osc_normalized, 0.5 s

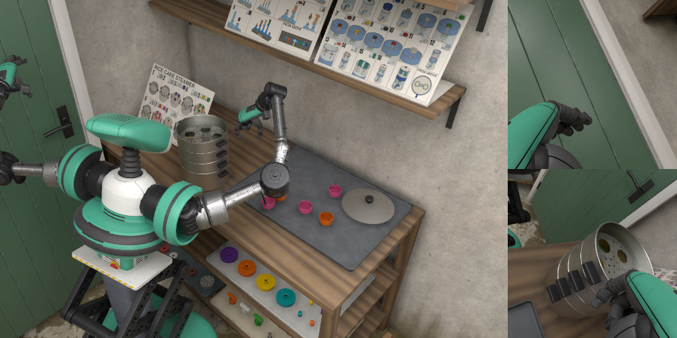R 531 -183 1069, 13 -1 -99, -34 94 -6, 40, tips 15 9 124, 15 85 125, 6 43 74, -10 40 66, -21 39 60. L 150 471 1309, 72 30 -62, -45 -48 -75, 96, tips 15 12 123, 21 -106 124, 4 -106 125, -13 -107 122, -28 -104 102. Base. Camera -699 -896 2052, 68 38 -63, 49 -87 0

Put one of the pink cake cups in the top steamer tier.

[0.203, -0.579, -0.317, 0.024, -0.034, -0.560, 0.14, 0.000, 0.000, 0.000, 0.000, 0.000, 0.000, 0.000, 0.000, 0.000, 0.000, 0.000, 0.000, 0.000, 0.000, 0.000, 0.000, 0.000, 0.000, 0.000, 0.000, 0.000, -1.00, 0.000, 0.000, 0.000, 0.000, 0.000, 0.000, 0.000, 0.000, 0.000, 0.000, 0.000, 0.000, 0.000, 0.000, 0.000, 0.000, 0.000, 0.000]
